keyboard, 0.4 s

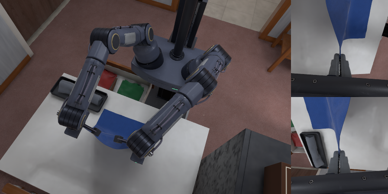R -241 856 311, -13 96 23, -36 17 -92, 2. L 28 861 211, 6 99 16, 36 -17 92, 2. Base. Camera 1940, 4 88 47, 100 -5 0

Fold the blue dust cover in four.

R> a14 f45 s31 k4 j1 x2 L> a12 f44 s32 k4 j1 x2
